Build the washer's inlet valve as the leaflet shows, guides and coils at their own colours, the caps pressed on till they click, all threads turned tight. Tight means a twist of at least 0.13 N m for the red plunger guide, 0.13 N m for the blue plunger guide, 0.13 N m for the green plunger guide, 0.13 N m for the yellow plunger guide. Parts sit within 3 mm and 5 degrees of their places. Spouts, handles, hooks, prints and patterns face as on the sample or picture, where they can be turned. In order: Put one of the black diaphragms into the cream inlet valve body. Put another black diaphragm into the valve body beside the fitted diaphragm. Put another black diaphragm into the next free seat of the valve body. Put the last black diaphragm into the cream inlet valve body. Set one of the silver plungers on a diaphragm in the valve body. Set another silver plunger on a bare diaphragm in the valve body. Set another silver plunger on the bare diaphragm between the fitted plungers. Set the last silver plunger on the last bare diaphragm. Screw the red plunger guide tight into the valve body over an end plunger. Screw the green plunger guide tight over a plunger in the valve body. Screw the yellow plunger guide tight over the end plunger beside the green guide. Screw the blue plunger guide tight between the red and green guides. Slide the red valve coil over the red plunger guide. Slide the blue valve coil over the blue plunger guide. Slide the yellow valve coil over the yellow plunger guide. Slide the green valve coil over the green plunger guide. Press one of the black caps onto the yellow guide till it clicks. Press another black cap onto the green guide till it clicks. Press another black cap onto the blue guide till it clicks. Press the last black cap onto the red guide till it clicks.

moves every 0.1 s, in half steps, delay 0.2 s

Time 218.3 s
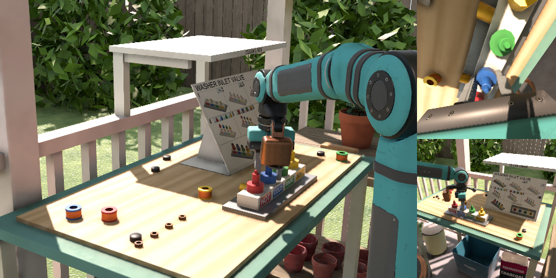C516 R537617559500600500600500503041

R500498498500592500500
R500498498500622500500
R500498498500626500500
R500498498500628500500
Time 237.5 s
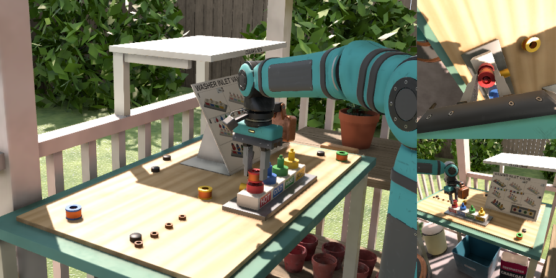C516 R527611543500600500424500565034

hold
R500498498500500500514
hold
hold
hold
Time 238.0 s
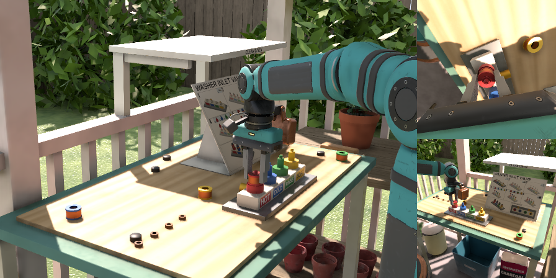C516 R527612543500600500424500565047

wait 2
R500476498
R496454498
R468442493
R437446489500500500506
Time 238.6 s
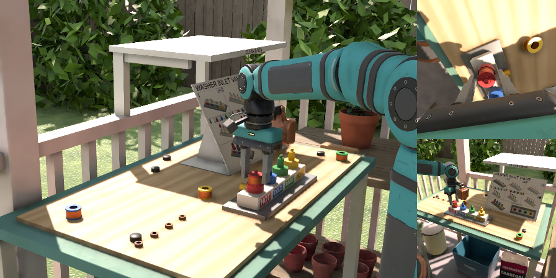C516 R527610543500600499424500565048

R403464482
R384480476
R374496474
R372500476
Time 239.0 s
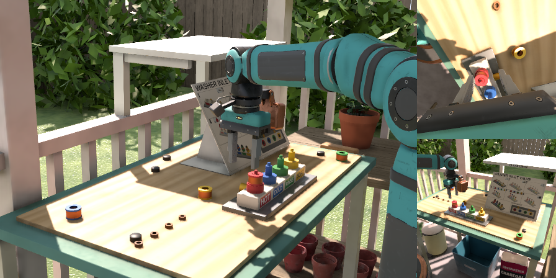C516 R517602542500600500424501565054

R372504476
R372504476
R370506475
R370506475
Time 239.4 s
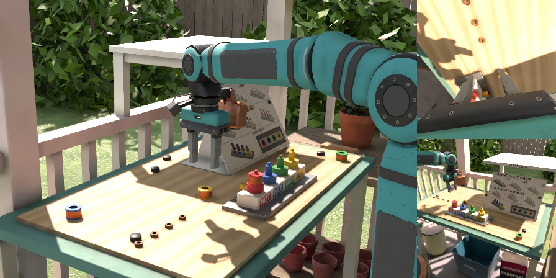C516 R493601538501600500424501565054

R372508476
R372508476
R372510476
R372514476
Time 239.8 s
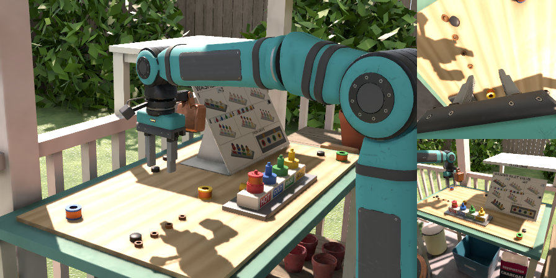C516 R469603533501600500424501565054

R374520476
R375526478
R383536478
R395546481500500502500
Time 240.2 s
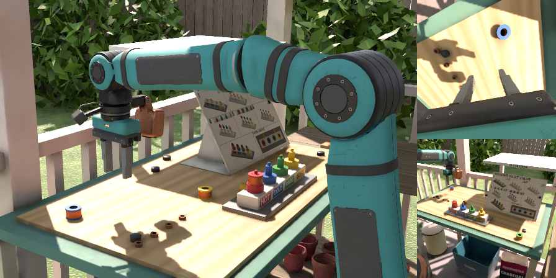C516 R442606528501600500424501565054

R427550486
R461546491
R488528497
hold
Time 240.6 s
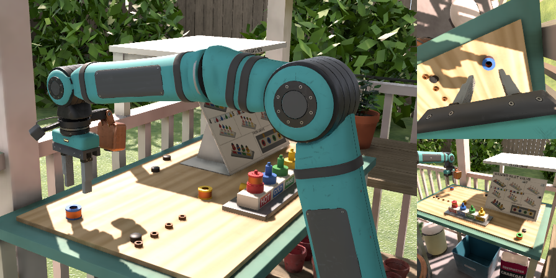C516 R424615525501600500424501565054

hold
R504498498
hold
hold
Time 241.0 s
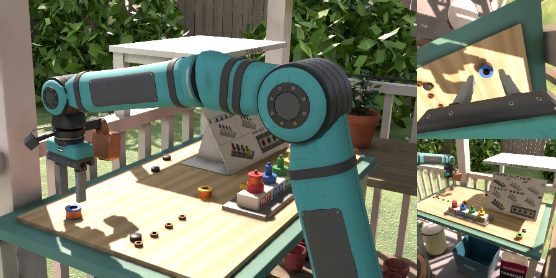C516 R423618525500600500424500565054

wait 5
R504496500
hold
R504496500
hold
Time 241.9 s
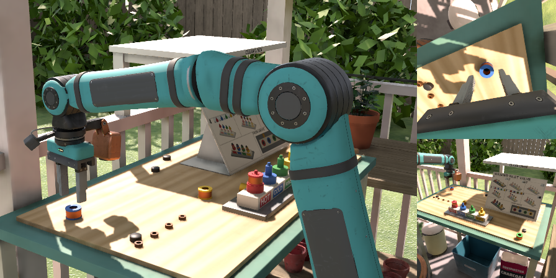C516 R423618525500600500424500565054

hold
R502508500
R502520500
R502534500
R502538500
R504534498
